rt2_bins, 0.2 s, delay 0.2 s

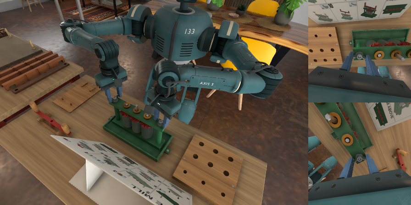R 436 -142 987, 1 0 -100, 90 -44 1, 37. L 474 79 988, 1 -1 -100, -42 -91 1, 37. Base. Camera 846 182 1475, -66 -24 -72, -38 92 5

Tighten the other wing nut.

0 128 129 127 129 128 38 255 128 129 127 129 127 38 255 128 128 128
